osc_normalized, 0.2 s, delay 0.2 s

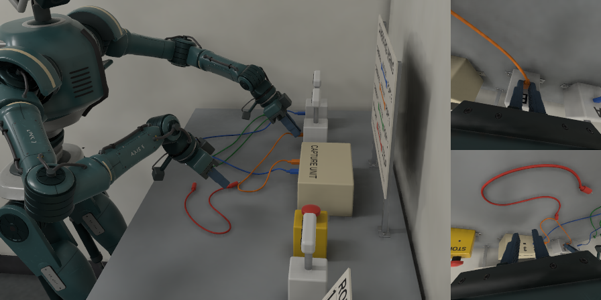R 463 -113 948, 49 39 -78, -64 76 -2, 26. L 620 279 906, 62 0 -79, 1 100 0, 12. Base. Camera 704 -1265 1587, -17 89 -43, 98 17 -5

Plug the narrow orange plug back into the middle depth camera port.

[0.000, 0.000, 0.000, 0.000, 0.000, 0.000, 0.53, 0.000, 0.000, 0.000, 0.000, 0.000, 0.000, 0.58, 0.000, 0.000, 0.000]
